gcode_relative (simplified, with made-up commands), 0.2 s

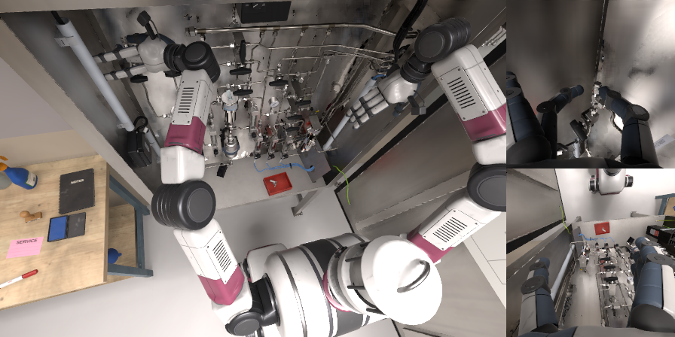R 444 -243 806, 0 0 -100, 0 100 0, 126, tips 0 -75 145, 23 74 147, 0 74 147, -23 74 147. L 720 408 890, 64 75 -17, 76 -65 1, 23, tips 0 22 146, 23 -103 129, 0 -18 146, -23 -103 129. Camera 116 261 1299, 42 -19 -89, -24 -97 9

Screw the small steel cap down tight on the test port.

T2 G91 G1 X-4.6 Y1.1 Z0.0 A0.0 B0.0 C0.0 S5.1
T2 M100 (thumb) 0.0 -2.0 -1.2
